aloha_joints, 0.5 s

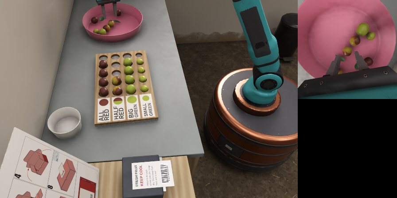R joints 14 27 73 0 80 54, 894 -204 72, 0 0 -100, 93 37 0, 44. Camera 703 902 721, -1 -64 -77, -100 1 0
[0.242, 0.464, 1.280, 0.004, 1.395, 0.946, 0.40]

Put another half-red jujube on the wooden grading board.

[0.241, 0.470, 1.328, 0.004, 1.342, 0.946, 0.40]
